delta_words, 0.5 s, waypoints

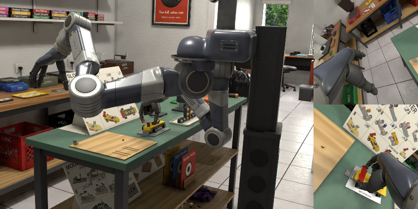R -20 434 1627, -3 100 2, -88 -3 48, 29, tips 15 17 124, 15 77 125, 7 45 63, -10 43 56, -22 42 51. L -353 223 1259, 0 100 0, 94 0 -34, 96, tips 15 12 123, 21 -106 124, 4 -106 125, -13 -107 122, -28 -104 102. Base. Camera 499, 1 21 98, 100 -4 0

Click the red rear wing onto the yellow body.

R right 0 tipaway 0 open 3t500497500i500503500m500500500r500500500l501499501 L right 0 B500500500
